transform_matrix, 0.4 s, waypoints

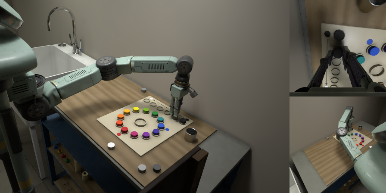R 775 -340 60, 0 0 -100, -100 -9 0, 28. Base. Camera -28 -850 678, 64 58 -51, 71 -70 9
matrix: 0.089 -0.996 -0.004 0.775 -0.996 -0.089 0.002 -0.340 -0.002 0.004 -1.000 0.060; gripper: 0.028
base: 0.000 0.000 0.000

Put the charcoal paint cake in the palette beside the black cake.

matrix: 0.088 -0.996 -0.004 0.774 -0.996 -0.088 0.001 -0.341 -0.001 0.004 -1.000 0.043; gripper: 0.020
